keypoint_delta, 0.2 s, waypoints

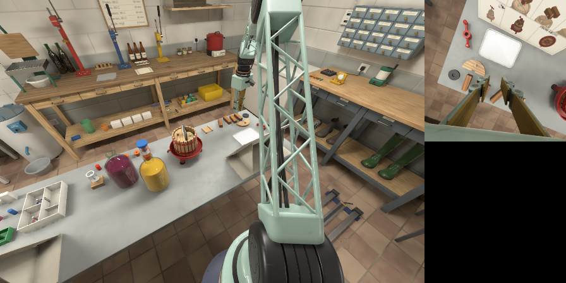R 184 617 975, -1 100 -2, -68 -2 -73, 36. Camera 1588, 0 70 72, 100 0 0

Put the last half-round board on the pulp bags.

R537527525508499500500501508
